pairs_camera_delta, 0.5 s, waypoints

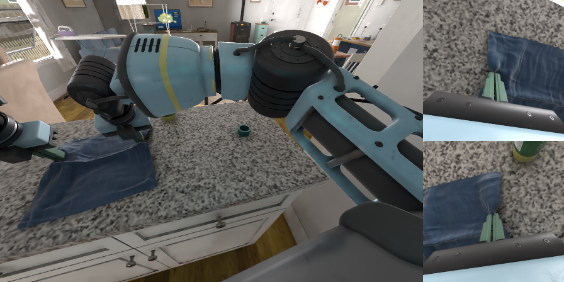R -225 -9 435, -13 43 89, 94 -23 25, 2. L -423 39 385, -12 43 90, 94 -23 24, 2. Camera 1253, 0 -73 -69

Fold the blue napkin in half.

R: position x=+0 y=-3 z=-3 rotation rx=+0.0 ry=+0.1 rz=+0.0 grip=-1 | L: position x=+0 y=-4 z=-3 rotation rx=-0.1 ry=+0.0 rz=+0.0 grip=-2
